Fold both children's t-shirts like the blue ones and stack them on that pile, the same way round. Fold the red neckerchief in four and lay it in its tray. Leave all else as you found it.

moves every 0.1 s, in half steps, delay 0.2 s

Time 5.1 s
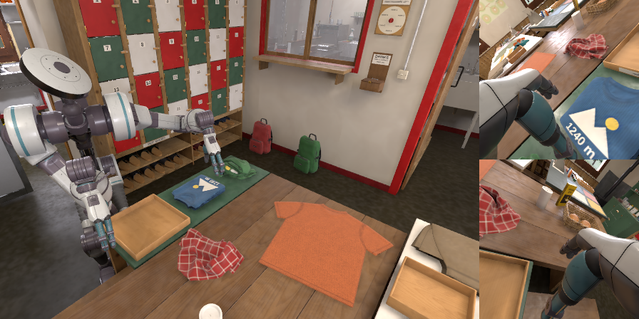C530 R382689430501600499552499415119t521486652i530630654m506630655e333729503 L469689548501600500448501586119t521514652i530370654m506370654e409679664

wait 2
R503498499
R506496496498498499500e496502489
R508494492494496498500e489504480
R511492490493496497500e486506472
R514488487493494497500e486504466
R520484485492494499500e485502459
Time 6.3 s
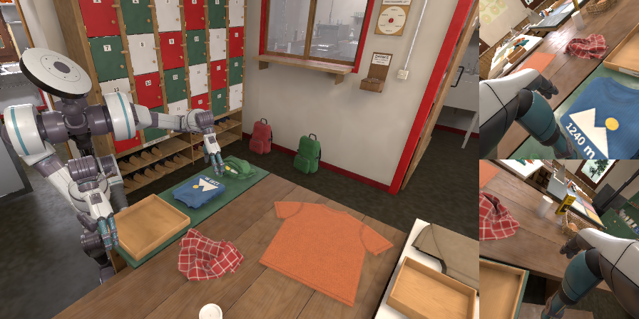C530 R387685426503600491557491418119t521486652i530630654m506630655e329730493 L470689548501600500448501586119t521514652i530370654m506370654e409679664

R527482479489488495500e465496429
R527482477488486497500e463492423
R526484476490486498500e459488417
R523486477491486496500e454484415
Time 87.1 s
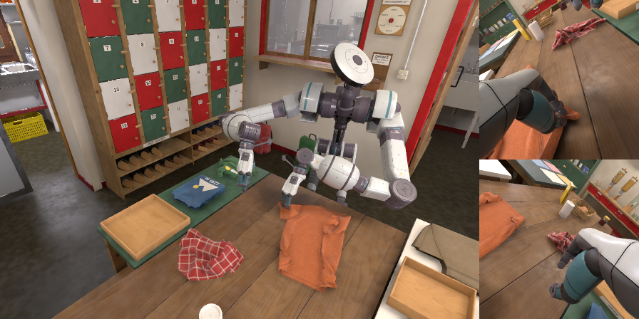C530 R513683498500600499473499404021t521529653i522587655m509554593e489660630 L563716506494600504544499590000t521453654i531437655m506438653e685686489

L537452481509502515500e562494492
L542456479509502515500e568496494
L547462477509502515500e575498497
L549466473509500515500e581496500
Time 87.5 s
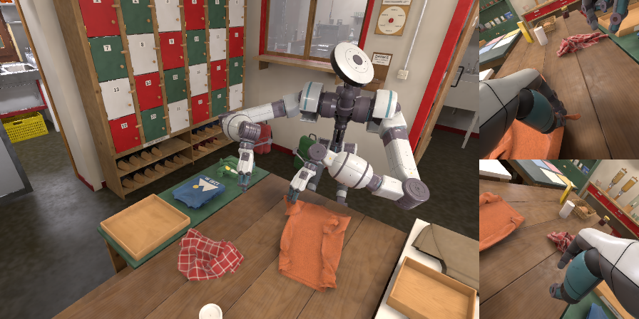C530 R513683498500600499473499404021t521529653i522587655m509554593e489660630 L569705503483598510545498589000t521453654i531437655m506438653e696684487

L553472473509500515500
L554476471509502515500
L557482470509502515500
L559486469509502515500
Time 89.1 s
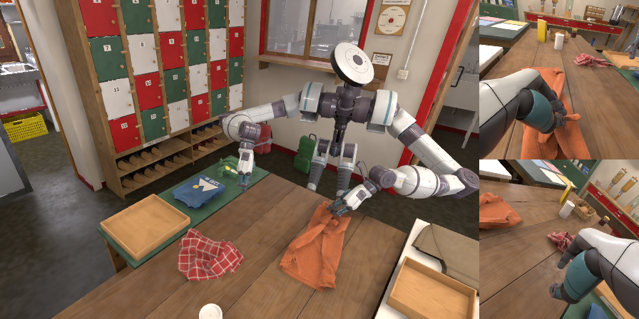C530 R513683498500600499473499404021t521529653i522587655m509554593e489660630 L611702482446578532550498587000t521453654i531437655m506438653e767682507

L516548494507500514500
L509544493506500511500
L504534500505500509500
L501520498502500505500
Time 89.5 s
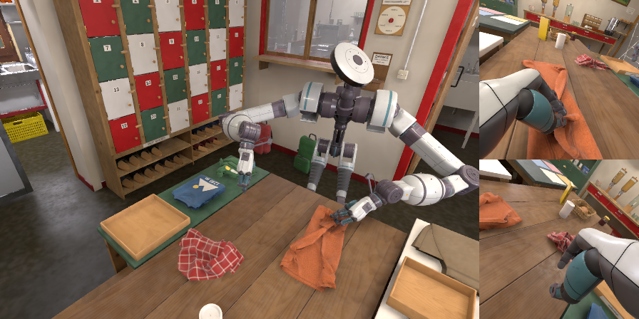C530 R513683498500600499473499404021t521529653i522587655m509554593e489660630 L616712479437568537551499586000t521453654i531437655m506438653e774682514

L500508500501500503500
L500502500
hold
hold
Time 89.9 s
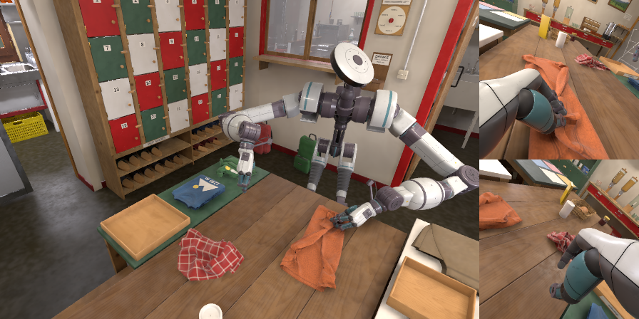C530 R513683498500600500473499404021t521529653i522587655m509554593e489660630 L616717479435565539551500586000t521453654i531437655m506438653e775684516

L500496500498500499500
L497488501497500497500
L495478502495500491500
L489468506494500489500
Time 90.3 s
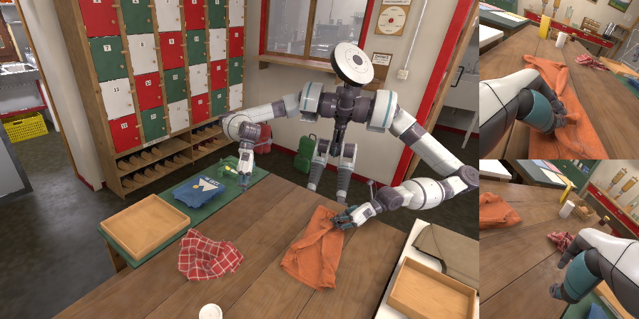C530 R513683498500600500473500404021t521529653i522587655m509554593e489660630 L616717479435565539551500586000t521453654i531437655m506438653e775684516

L481462509493500486500
L474458515490502483500
L463458519490500483500
L455460524490500483500
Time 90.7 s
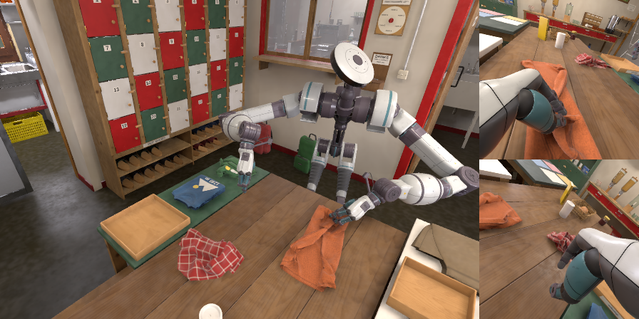C530 R513683498500600500473500404021t521529653i522587655m509554593e489660630 L614710480441572535551499586000t521453654i531437655m506438653e772684513

L448466530490500483500e427506453
L443470532488502482500
L437476534488500482500
L431480538490500483500
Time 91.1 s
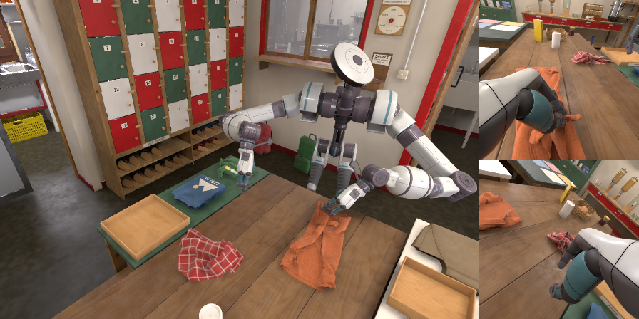C530 R513683498500600500473500404021t521529653i522587655m509554593e489660630 L604703486450582530551499586000t521453654i531437655m506438653e760685504

L428488541490500483500
L425494542488502482500m501508496e382504460
L425500542488502482500e382500466
L426504540490500483500e381498473
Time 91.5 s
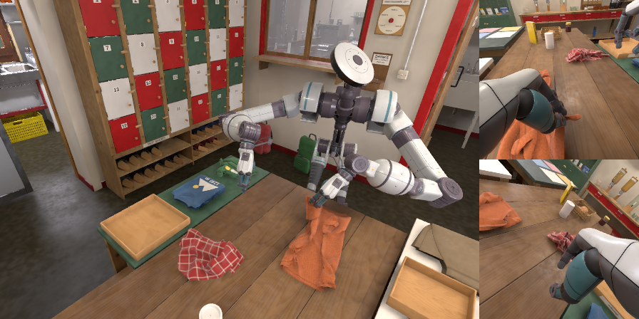C530 R513683498500600500473500404021t521529653i522587655m509554593e489660630 L591700493461589523551499586000t521453654i531437655m506438653e738688495

L428512541490500483500e382500482
L429518539488500482500e386498488
L434522537488500482500e392498493
L437526534490500483500e400496499
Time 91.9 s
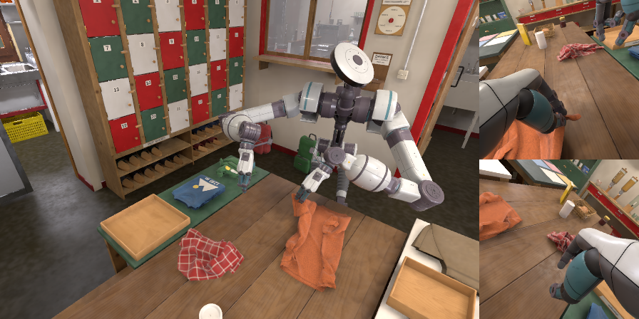C530 R513683498500600500473500404021t521529653i522587655m509554593e489660630 L576702501473595517551499586000t521453654i531437655m507438653e714688489

L445534531490500483500e411498503
L451534527489500484500e419496506
L462540523489500484500e431498508
L468540519489500484500
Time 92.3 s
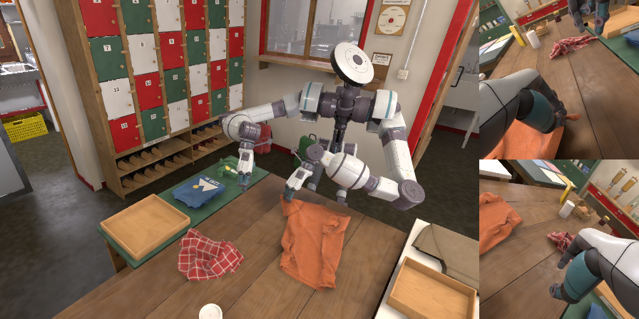C530 R513683498500600500473500404021t521529653i522587655m509554593e489660630 L563708508485598510551499586000t521453654i531437655m507438653e692687489

L477538514489500484500
L485534509490500487500
L492526503493500491500
L497516501498500495500
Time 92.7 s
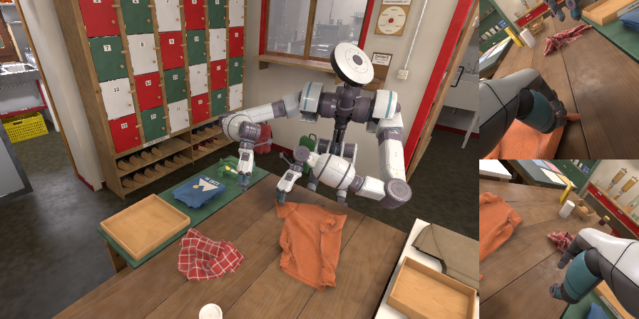C530 R513683498500600500473500404021t521529653i522587655m509554593e489660630 L558717511497600502551500586000t521453654i531437655m507438653e679687491

L500506500499500497500
hold
hold
hold
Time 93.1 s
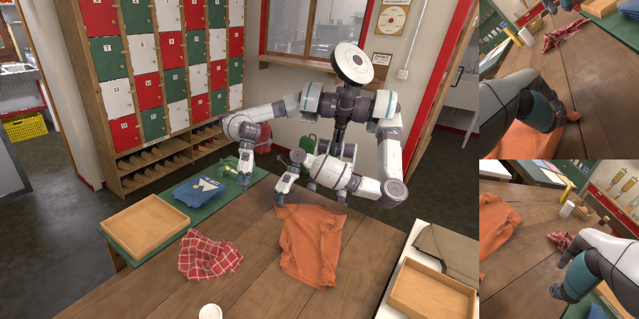C530 R513683498500600500473500404021t521529653i522587655m509554593e489660630 L557720511500600500551500586000t521453654i531437655m507438653e676688492

Rt500497501i500505501m500500503
Rt500486503i500517502m499503520
Rt501474502i501530501m498526548
Rt501468499i506534498m497553554
Rt501471496i504525496m498565540
Rt500480497i506514497m499550516
